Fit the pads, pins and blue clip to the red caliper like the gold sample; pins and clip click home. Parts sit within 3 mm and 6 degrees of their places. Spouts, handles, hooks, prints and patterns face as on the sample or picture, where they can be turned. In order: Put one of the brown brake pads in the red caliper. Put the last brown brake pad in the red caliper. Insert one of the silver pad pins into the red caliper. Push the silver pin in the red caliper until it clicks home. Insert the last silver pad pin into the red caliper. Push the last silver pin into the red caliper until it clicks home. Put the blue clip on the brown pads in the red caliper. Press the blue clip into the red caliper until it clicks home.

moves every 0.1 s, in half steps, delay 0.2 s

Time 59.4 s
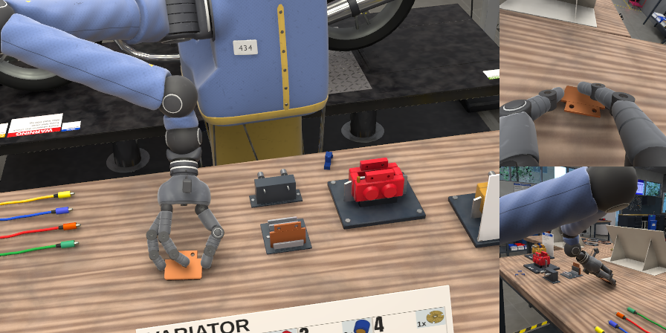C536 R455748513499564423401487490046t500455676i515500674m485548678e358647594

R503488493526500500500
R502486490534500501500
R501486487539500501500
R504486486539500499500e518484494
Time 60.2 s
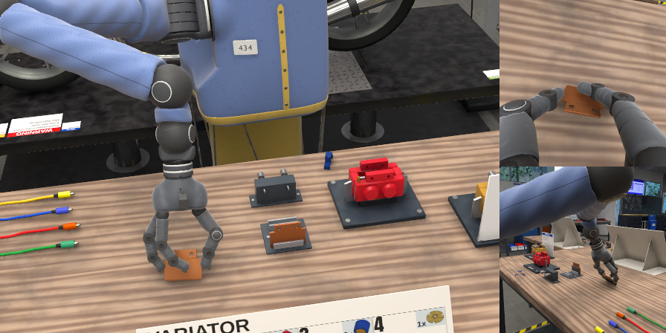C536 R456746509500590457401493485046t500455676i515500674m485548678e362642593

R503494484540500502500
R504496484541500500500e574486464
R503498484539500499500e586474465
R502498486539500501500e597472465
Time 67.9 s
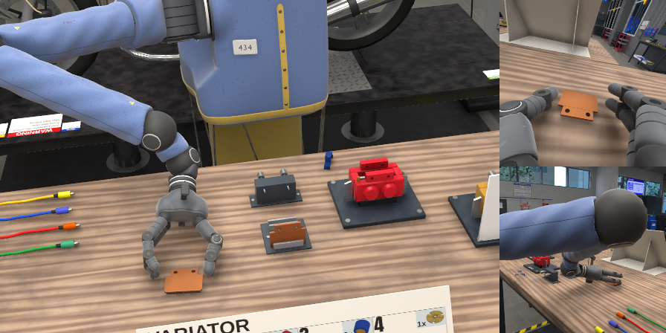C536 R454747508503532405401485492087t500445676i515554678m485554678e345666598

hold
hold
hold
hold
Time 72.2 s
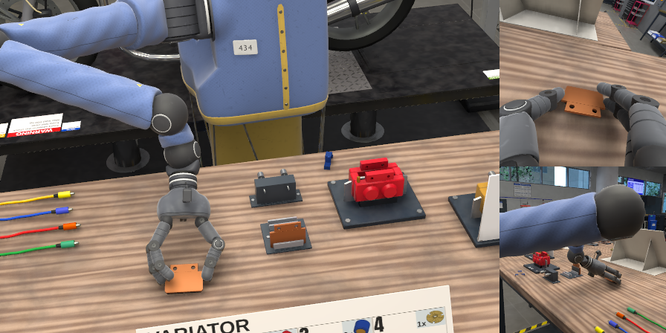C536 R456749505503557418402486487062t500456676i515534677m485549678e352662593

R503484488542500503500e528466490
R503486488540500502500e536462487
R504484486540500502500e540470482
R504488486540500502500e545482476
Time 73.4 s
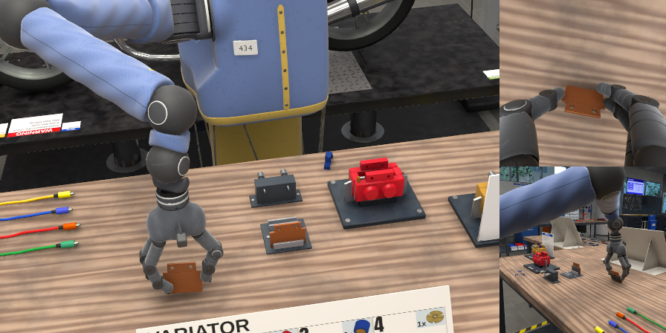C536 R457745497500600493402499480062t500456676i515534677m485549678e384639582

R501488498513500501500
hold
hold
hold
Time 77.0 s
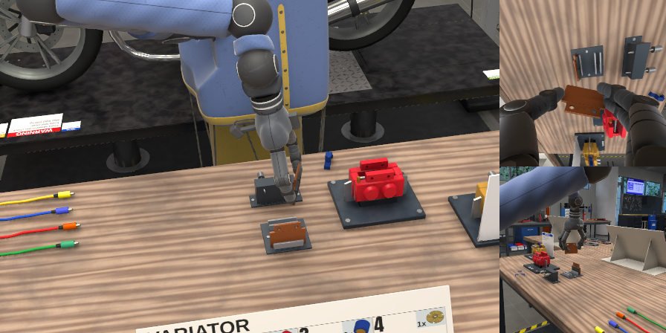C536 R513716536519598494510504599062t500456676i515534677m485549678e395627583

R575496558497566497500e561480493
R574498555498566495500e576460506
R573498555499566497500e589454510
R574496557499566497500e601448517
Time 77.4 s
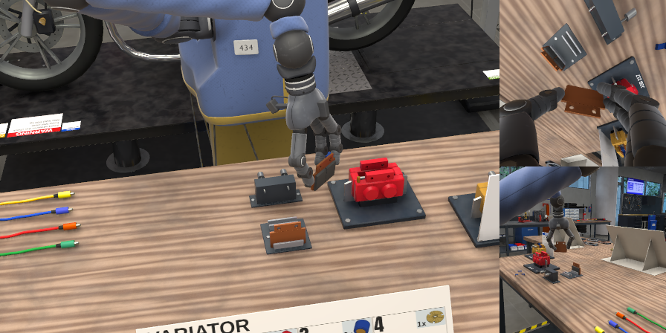C536 R530716548515597482561505579062t500456676i515534677m485549678e412618584

R575498558496564498500e612446523
R576496556496556498500e613454526
R574498555498546499500e611452536
R568502550498532499500e595464532
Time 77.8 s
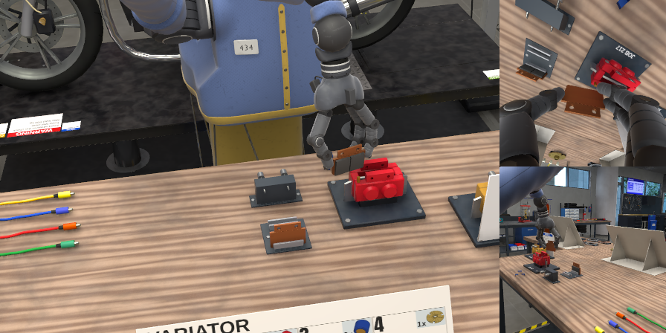C536 R544716558508597475587506548062t500456676i515534677m485549678e429609587

R556502543498518499500e572486515
R539508532e546506500
R526508520501502498500e528508496
R514506513e515508495
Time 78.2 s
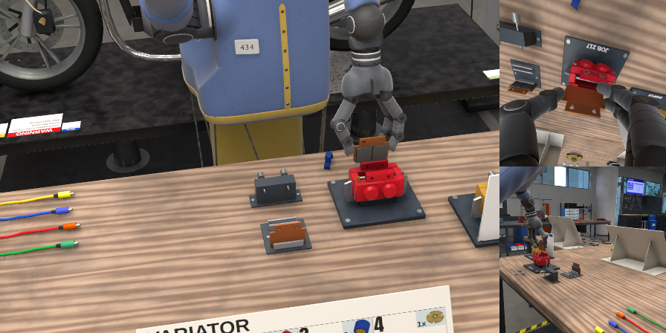C536 R558718568502596473595506529062t500456676i515534677m485549678e452601593

R508500508e508506497
R504498506e504506495
hold
R503498503
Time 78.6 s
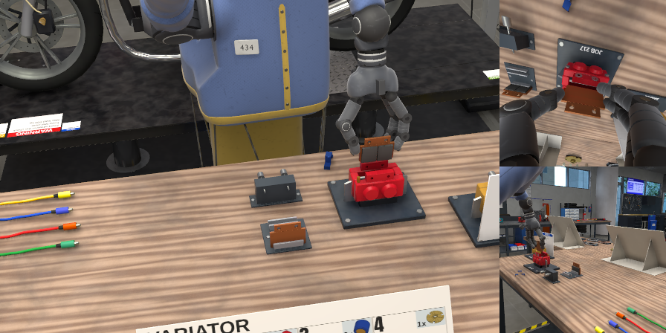C536 R559719569503596473596505529062t500456676i515534677m485549678e454602593

hold
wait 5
R501502503497502501500
R499508502496502500500
R501512503496500500500
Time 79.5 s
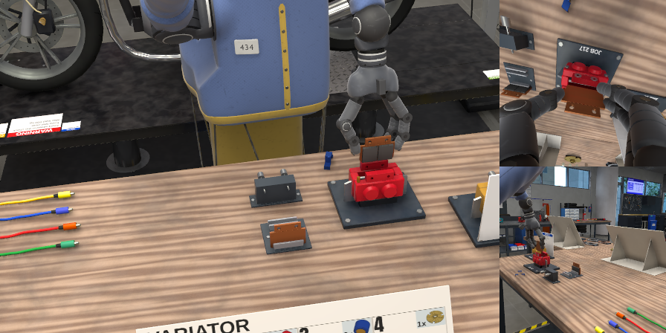C536 R560719569503596473596505529062t500456676i515534677m485549678e454602593

R501516503496500500500
R502518505
R502518505
R500518504
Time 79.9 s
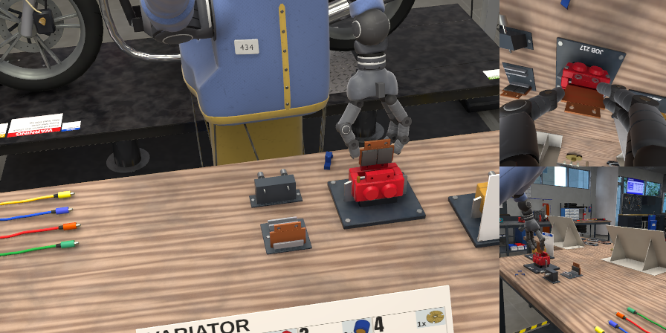C536 R559722569503596471596506528062t500456676i515534677m485549678e455603592

R500516504
R500514504
R503512503498500499500
R503510503
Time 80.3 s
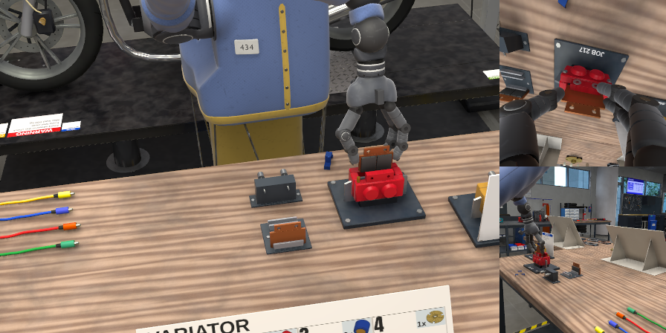C536 R559726570503595470596506528062t500456676i515534677m485549678e456605591

R501506503
R501502503
hold
hold
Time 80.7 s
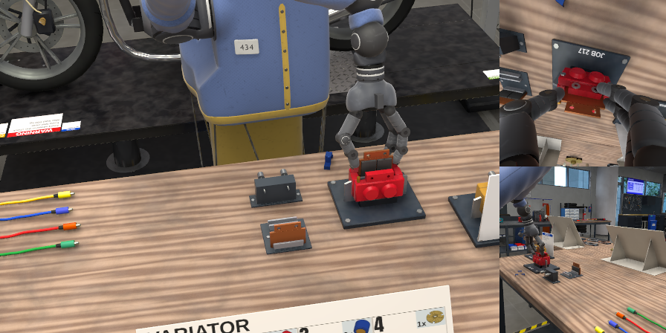C536 R559729570503595470596506528062t500456676i515534677m485549678e457606590

R500502504
R502506505
R503508503497500501500t500511499
R501508503e506502500
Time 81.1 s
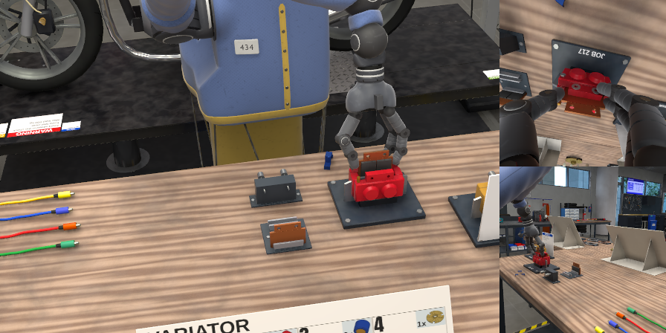C536 R559730570503595470596506528062t500456676i515534677m485549678e457607589

R501508503
R499510502
hold
hold
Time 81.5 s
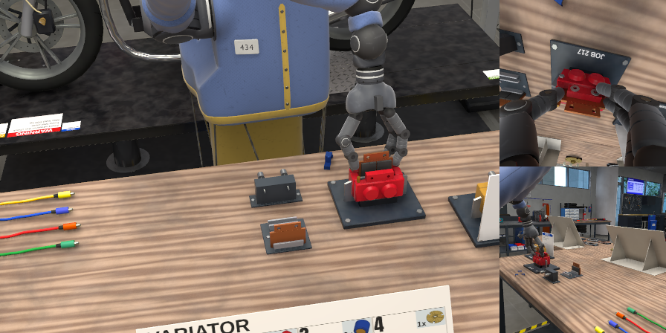C536 R559730570503595469596506528062t500456677i515532675m485548678e457607590

R499506502t500509498m500486498
R499502502t500503500i500500501m500495500
Rt500499500i500501500m500501500
Rt500498500i500502500m500502500
Rt500497500i500504500m500503500
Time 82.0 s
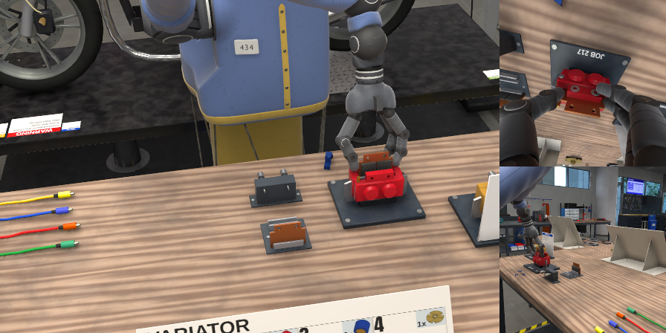C536 R559730570504595469596505528063t500455677i515533675m485549678e457607589

Rt500496500i500505501m500504500
Rt500490500i500521503m500509500
Rt500492500i500526503m500506500
Ri500529503m500501500
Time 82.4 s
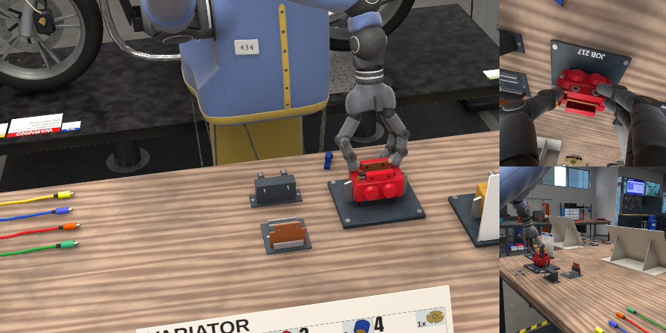C536 R559730570503595469596506528068t500452677i515534674m485552678e457607589

Ri500515501m500497500
Ri500500501m500497500
R501494503i500494500
R501484503m500497500
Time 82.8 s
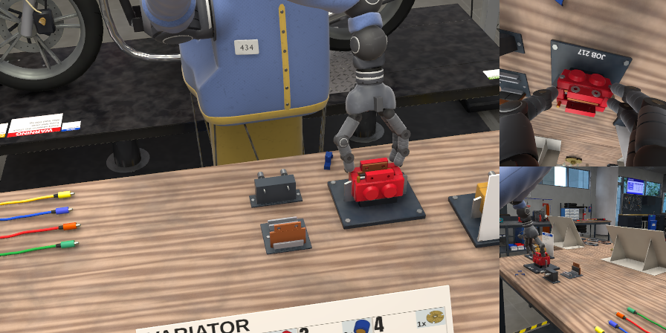C536 R559731570503595469596506528091t500445677i515561678m485557678e457607589

R501470503
R503460503m500499500
R503456503
R503464503e492482514
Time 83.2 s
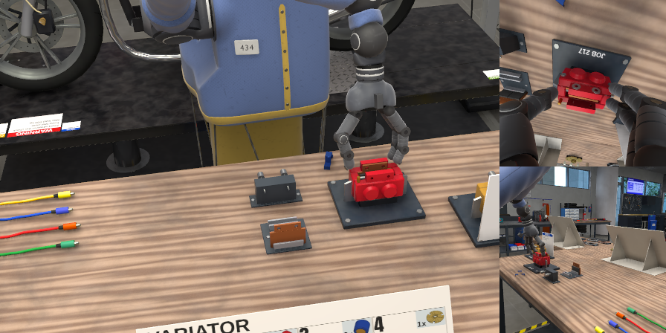C536 R559728570503595469596507528088t500444677i515555678m485554678e457605591

R502478501
R502490501
hold
R503496503
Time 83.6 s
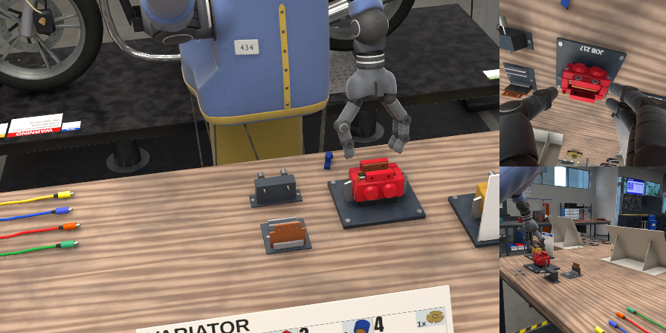C536 R559721570503595469596507528088t500444677i515555678m485554678e455602594

hold
hold
R501496503t500508500i500491500m500492500
R498494499t500512500i500488500m500488500
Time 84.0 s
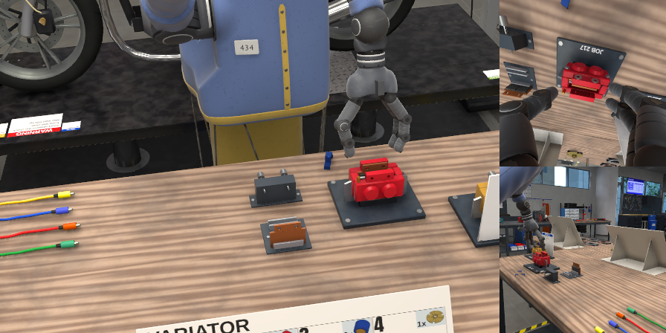C536 R559721570503595469596507528088t500444677i515555678m485554678e455601594

R489490491t500512500i500488500m500488500
R475490481500498500500t500512500i500488500m500488500
R456492466503488499500t500512500i500488500m500488500
R440494453506474500500t500511500i500488500m500488500e408514481
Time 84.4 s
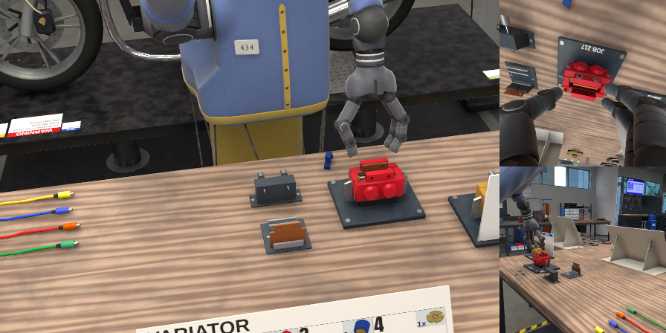C536 R557719568503595469596507528065t500456677i515544678m485543678e452601593

R431496443511454500500t500503499i500498500m500498499e395506492
R429496442514438502500t500502500i500499500m500498500e390510497
R427494441516430504500t500502500i500499500m500498500e400518495
R430496440515428506500t500508499i500494499m500493499e422522493
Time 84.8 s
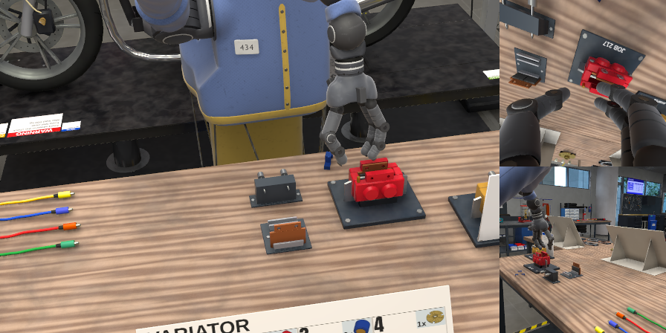C536 R544719558509597476586505551045t500466676i515534678m485533678e431603592

R431498438516428509500t500502500i500496500m500497500e450514496
R432498439513430510500t500504499m500497499e478504501
R432498439512428512500t500498500m500501500e502492505
R432504441509428515500e530486506
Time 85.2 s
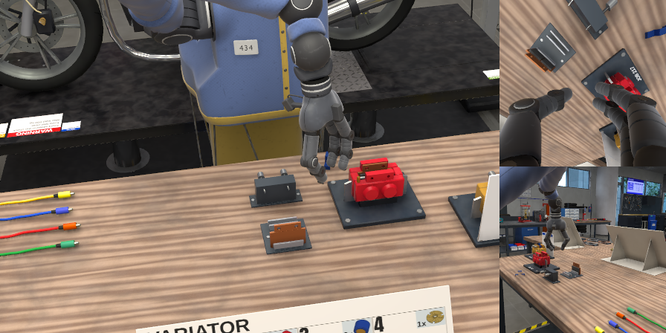C536 R529719545512599494549499587037t500470676i515530678m485529678e419605592

R435516444506432516500e542492498
R446536453505442515500e534520477
R462550467502458510500e520542463
R477552482501478507500e510540467
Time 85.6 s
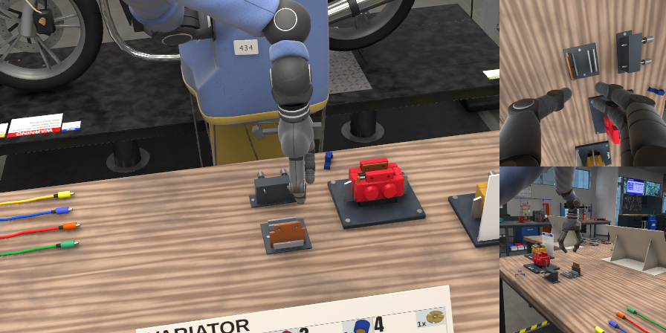C536 R516721534505600504506495600038t500469676i515530678m485529678e423603593

R490536493498492504500
R499516502
R502504505
hold
